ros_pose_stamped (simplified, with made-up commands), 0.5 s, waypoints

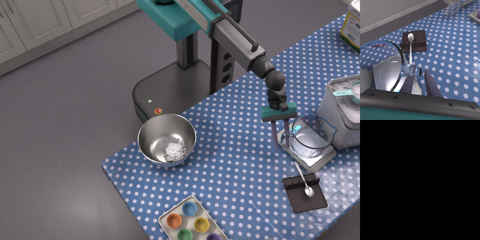R 83 844 62, 17 53 -83, 81 -56 -19, 31. Camera 778 1215 1282, -30 -48 -82, -81 58 -4
pose: {position: {x: 0.0831, y: 0.8444, z: 0.0617}, orientation: {x: -0.859, y: -0.421, z: -0.201, w: 0.209}}
gripper: {position: 0.0305}

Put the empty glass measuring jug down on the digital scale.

pose: {position: {x: 0.0680, y: 0.7949, z: 0.1442}, orientation: {x: -0.859, y: -0.421, z: -0.201, w: 0.209}}
